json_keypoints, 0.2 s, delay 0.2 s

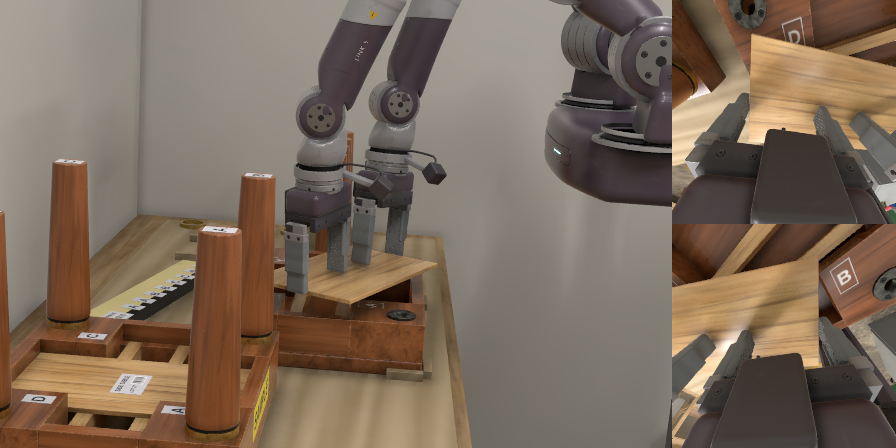R 391 -3 977, 3 8 -100, -45 -89 -9, 94. L 470 147 979, -4 -7 -100, -45 -89 8, 94. Base. Camera 377 1626 1391, 5 -97 -22, -100 -6 6
{"right": {"points": [387.5, -13.0, 1096.4, 417.1, 47.5, 981.9, 365.3, -53.5, 971.8]}, "left": {"points": [474.9, 155.4, 1098.7, 445.0, 96.3, 983.6, 495.9, 197.9, 974.6]}, "base": [0.0, 0.0, 0.000]}

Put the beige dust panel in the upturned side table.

{"right": {"points": [415.4, -69.5, 1087.3, 454.3, -12.2, 973.9, 390.0, -105.5, 961.9]}, "left": {"points": [518.3, 83.3, 1087.9, 480.8, 26.9, 974.0, 543.5, 119.8, 963.0]}, "base": [0.0, -0.1, 0.000]}
